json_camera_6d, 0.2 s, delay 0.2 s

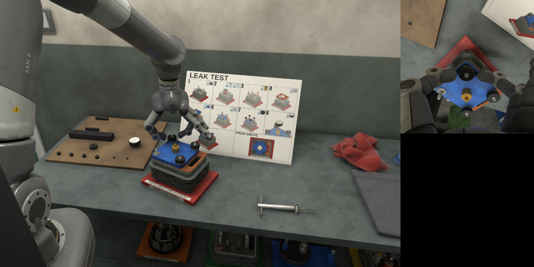R -91 13 935, 0 85 52, 98 -11 19, 37, tips 0 -31 157, 30 118 162, 0 29 160, -30 117 163. Base. Camera 622, 0 -86 -52
{"arm": {"position": [-0.091, 0.013, 0.935], "rotation": [-0.217, -0.509, 0.833, 0.976, -0.113, 0.186], "gripper": 0.037, "thumb": [0.000, -0.031, 0.157], "index": [0.030, 0.118, 0.162], "middle": [0.000, 0.029, 0.160], "ring": [-0.030, 0.117, 0.163]}, "base": [0.000, 0.000, 0.000]}

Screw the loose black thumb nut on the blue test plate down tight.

{"arm": {"position": [-0.093, 0.014, 0.935], "rotation": [-0.768, -0.334, 0.546, 0.640, -0.397, 0.658], "gripper": 0.037, "thumb": [0.000, -0.030, 0.157], "index": [0.030, 0.126, 0.156], "middle": [0.000, 0.029, 0.160], "ring": [-0.030, 0.125, 0.156]}, "base": [0.000, 0.000, 0.000]}
